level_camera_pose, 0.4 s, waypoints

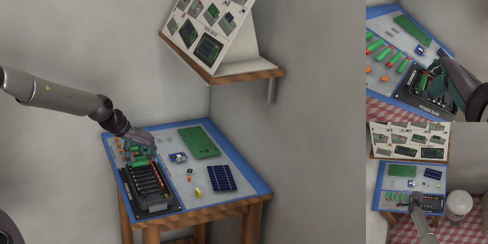R -126 716 1105, 2 100 0, 95 -2 32, 40, tips 15 8 124, 15 82 125, 6 45 63, -10 42 56, -22 42 51. Base. Camera 771, 0 47 89, 100 0 0
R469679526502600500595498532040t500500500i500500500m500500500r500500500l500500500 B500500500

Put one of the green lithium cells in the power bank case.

R468682526502600500595498531025t501518499i502483498
